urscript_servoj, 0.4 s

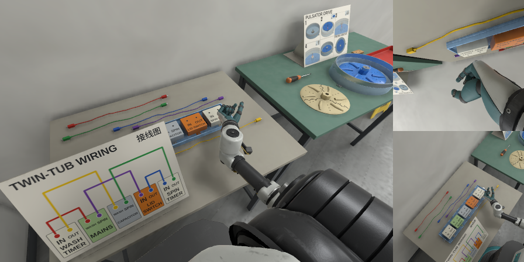R joints -8 27 91 -53 -41 -50, 444 -526 136, 39 -88 26, 71 11 -70, 12, tips 15 27 125, 15 65 126, 7 44 75, -10 40 66, -21 39 60. Torso joints 428. Base. Camera 55 -48 677, 53 -36 -77, -56 -83 0
servoj([-0.1410, 0.4765, 1.5886, -0.9166, -0.7181, -0.8687])
rq_move(223)
set_thumb([0.015, 0.027, 0.125])
set_index([0.015, 0.065, 0.126])
set_middle([0.007, 0.044, 0.075])
set_ring([-0.010, 0.040, 0.066])
set_little([-0.021, 0.039, 0.060])
set_torso([0.428])
set_base([0.000, 0.000, 0.0000])

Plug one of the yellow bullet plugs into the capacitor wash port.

servoj([-0.1195, 0.5289, 1.5962, -0.7113, -0.8414, -0.5070])
rq_move(222)
set_thumb([0.015, 0.027, 0.124])
set_index([0.015, 0.066, 0.126])
set_middle([0.006, 0.044, 0.075])
set_ring([-0.010, 0.040, 0.065])
